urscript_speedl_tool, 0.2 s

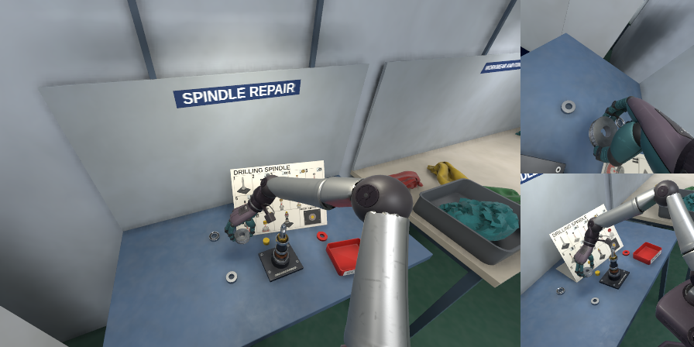R -68 642 496, 1 100 0, -98 0 -18, 49, tips 15 14 125, 24 77 125, 6 78 125, -10 42 56, -22 42 51. Base. Camera 765, 0 58 81, 100 0 0

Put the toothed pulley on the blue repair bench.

speedl(in_tool([-0.036, 0.097, 0.203, -0.04, 0.03, -0.15]), a=5)
rq_move(165)
set_thumb([0.000, 0.000, 0.000])
set_index([0.000, 0.000, 0.000])
set_middle([0.000, 0.000, 0.000])
set_ring([0.000, 0.000, 0.000])
set_little([0.000, 0.000, 0.000])
set_base([0.000, 0.000, 0.00])
